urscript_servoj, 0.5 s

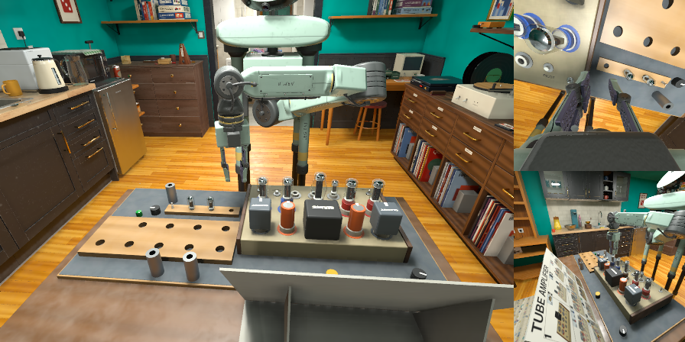R joints -52 110 71 128 63 92 87, 550 -106 147, 0 1 -100, 22 -98 -1, 32. Torso joints 616. Base. Camera 1203 -14 514, -88 -4 -48, -4 100 -2
servoj([-0.9017, 1.9168, 1.2434, 2.2404, 1.0975, 1.6045, 1.5165])
rq_move(188)
set_torso([0.616])
set_base([0.000, 0.000, 0.0000])

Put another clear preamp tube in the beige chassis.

servoj([-0.6435, 1.8617, 1.3713, 2.1921, 1.2202, 1.5560, 1.3438])
set_base([0.000, 0.000, -0.0001])
